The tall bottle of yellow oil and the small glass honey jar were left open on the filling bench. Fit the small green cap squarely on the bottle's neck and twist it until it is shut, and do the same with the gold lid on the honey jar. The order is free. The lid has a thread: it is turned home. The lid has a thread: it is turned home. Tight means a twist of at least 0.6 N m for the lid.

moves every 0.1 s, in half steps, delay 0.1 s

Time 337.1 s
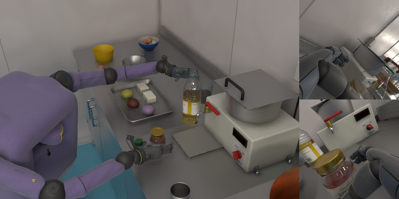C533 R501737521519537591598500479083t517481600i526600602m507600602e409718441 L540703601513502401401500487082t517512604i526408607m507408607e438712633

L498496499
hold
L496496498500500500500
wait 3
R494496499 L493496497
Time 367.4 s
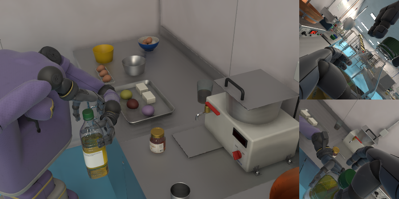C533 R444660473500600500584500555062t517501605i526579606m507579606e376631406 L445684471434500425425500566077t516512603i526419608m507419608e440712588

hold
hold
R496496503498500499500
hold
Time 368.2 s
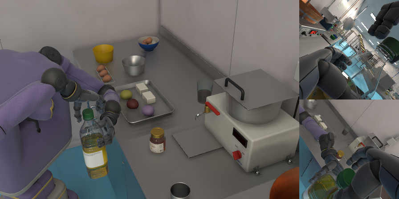C533 R445660472500600500577500564061t517502605i526578606m507578606e377634406 L445684471434500425425500566077t516512603i526419608m507419608e440712588

R497498501i500495500m500495500
Rt500505500i500495500m500495500
Rt500505500i500495500m500495500
Ri500495500m500495500
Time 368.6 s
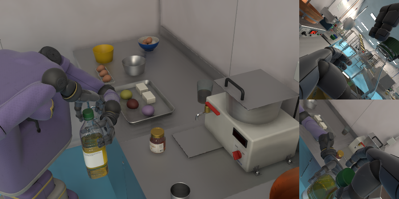C533 R445660472500600500577500564049t517508605i526572607m507572607e378635406 L445684471434500425425500566077t516512603i526419608m507419608e440712588

Rt500504500i500495500m500495500
Rt500504500i500495500m500495500
Rt500504500i500495500m500495500
Rt500499500i500495500m500495500
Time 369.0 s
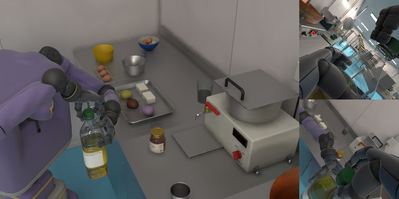C533 R445660472500600500577500564038t517512606i526566607m507566607e378635406 L445684472434500425425500566077t517512603i526419608m507419608e440712588

Ri500495500m500495500
Ri500495500m500495500
Ri500495500m500495500
Ri500495500m500495500
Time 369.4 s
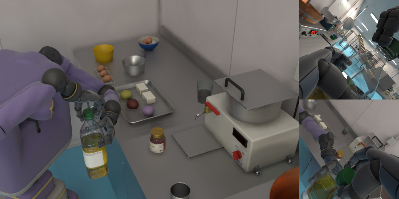C533 R445660472500600500577500564034t517510606i526560607m507560607e378635406 L445684472434500425425500566077t517512603i526419608m507419608e440712588

Ri500495500m500495500 Lt501486502
Ri500501500m500495500
Ri500501500m500494500
hold
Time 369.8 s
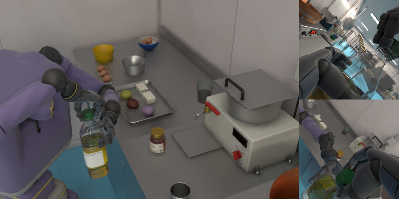C533 R445660472500600500577500564032t517509606i526557607m507557607e378635406 L445684471434500425425500566077t516512603i526419608m507419608e440711588

hold
Rm500494499
hold
hold
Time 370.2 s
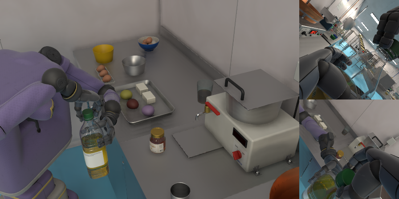C533 R445660472500600500577500564032t517509606i526556607m507556607e378635406 L445684471434500425425500566077t516512603i526419608m507419608e440711588

Rt500504500i500500499m500498499
Rt501515499i500491497m500495498
Rt502527495i500484493m500491496
Rt503534491i500479490m500488495
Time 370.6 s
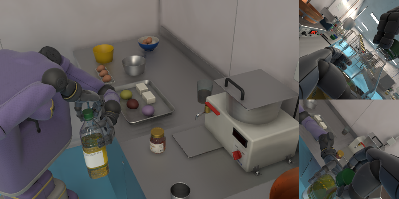C533 R445660472500600500577500564030t517510606i526556607m507556607e378635406 L445684471434500425425500566077t516512603i526419608m507419608e440711588

Ri500479490m500488495
Rt504533491i500478489m500487495
hold
hold
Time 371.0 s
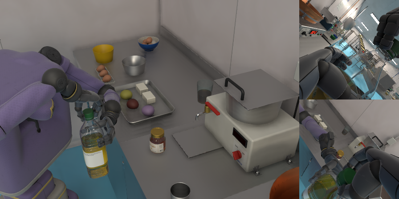C533 R445660472500600500577500564026t515512605i526554606m507554606e378635406 L445684471434500425425500566077t517512603i526419608m507419608e440711588

hold
hold
hold
R499492502
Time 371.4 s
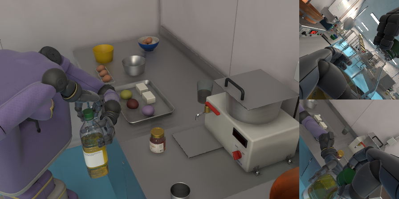C533 R445660472500600500577500564026t515512606i526554606m507554606e378635406 L445684471434500425425500566077t517512603i526419608m507419608e440711588

hold
Rt505530492i500481491m500489496
Rt505527494i500483493m500490497
Rt505528493i500482492m500489496
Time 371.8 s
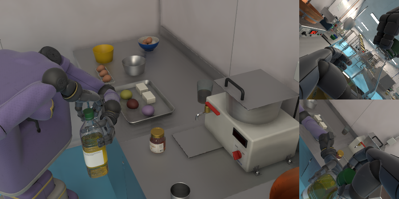C533 R445660472500600500577500564027t515512606i526555607m507555607e378634406 L445684472434500425425500566077t517512603i526419608m507419608e440711588

R496494503500502500500t505524495i500484493m500491496
R496496503500514500500m500490496
R497496501500528500500e491476505
R497494501500544500500
